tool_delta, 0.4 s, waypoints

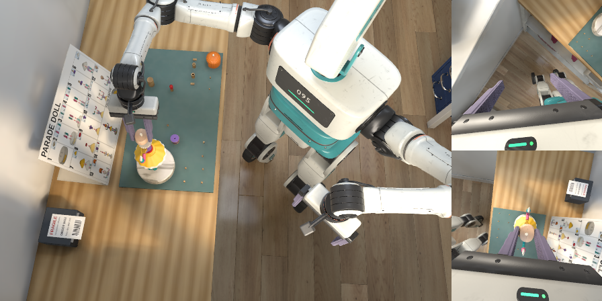R -232 1120 441, -1 97 -23, -100 0 6, 41. L 258 1033 172, 0 100 0, -69 0 73, 128. Base. Camera 1436, 2 94 33, 100 -2 0

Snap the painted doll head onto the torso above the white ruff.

R500500498500500500491 L500500500 B500500500
